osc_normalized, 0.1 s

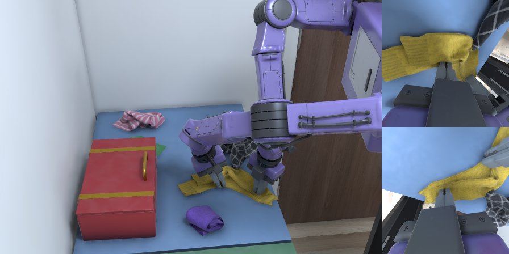R 348 13 19, 11 -9 -99, 77 -62 15, 4. L 467 -9 18, -35 -12 -93, -88 -29 37, 5. Base. Camera 435 950 890, 10 -82 -57, -99 -11 -2

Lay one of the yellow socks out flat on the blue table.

[-0.019, 0.014, 0.000, 0.000, 0.000, 0.000, 0.85, 0.000, 0.000, 0.000, 0.000, 0.000, 0.000, 0.83, 0.000, 0.000, 0.000]
